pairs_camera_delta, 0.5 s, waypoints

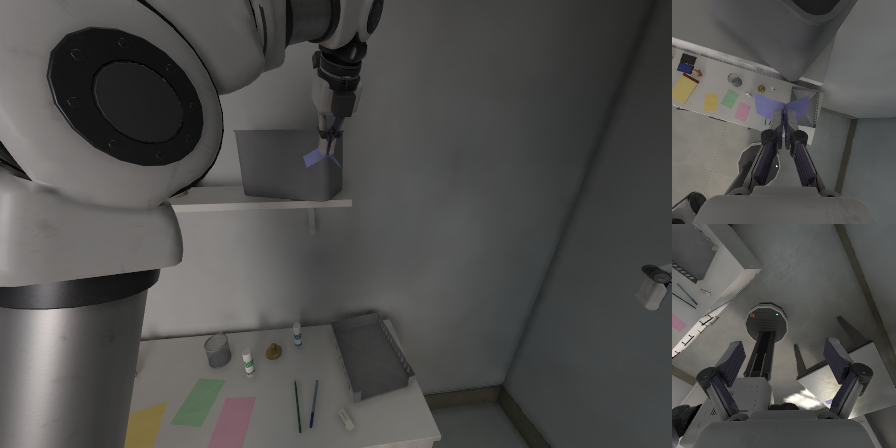R 472 121 282, 0 93 36, 86 18 -47, 96. L -19 -162 467, -18 56 81, 94 -16 32, 2. Camera 858, 0 -93 -36

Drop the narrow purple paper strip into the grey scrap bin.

R: position x=+0 y=+0 z=+0 | L: position x=-15 y=-116 z=+6 rotation rx=+16.2 ry=+14.2 rz=+8.4 grip=-1
